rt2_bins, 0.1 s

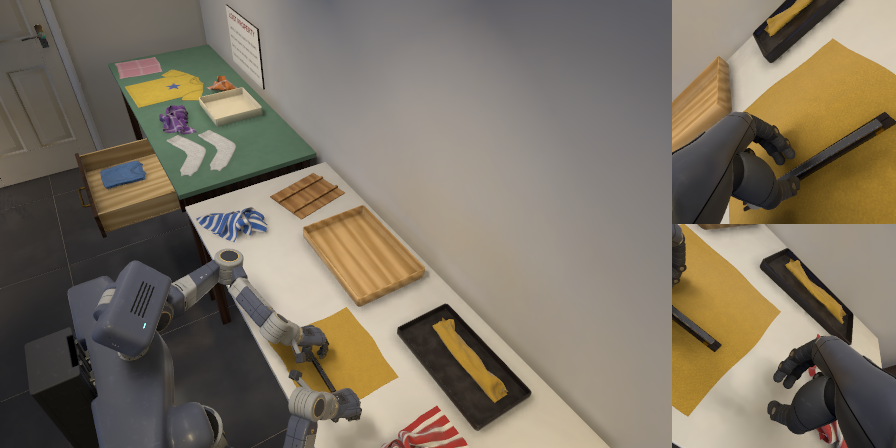R 447 -219 899, 0 0 -100, 99 10 0, 22, tips 15 28 125, 24 65 126, 6 65 126, -10 40 66, -21 39 60. L 490 17 837, 0 0 -100, -100 0 0, 20, tips 15 -29 125, 24 -64 126, 6 -65 126, -10 -40 66, -21 -39 60. Base. Camera 108 -763 2159, 38 65 -66, 86 -50 0

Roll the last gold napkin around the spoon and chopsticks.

0 127 133 126 129 128 127 196 128 128 128 128 128 128 128 128 128 128 128 128 128 128 128 128 129 131 128 128 128 200 128 128 128 128 128 128 128 128 128 128 128 128 128 128 128 128 128 128
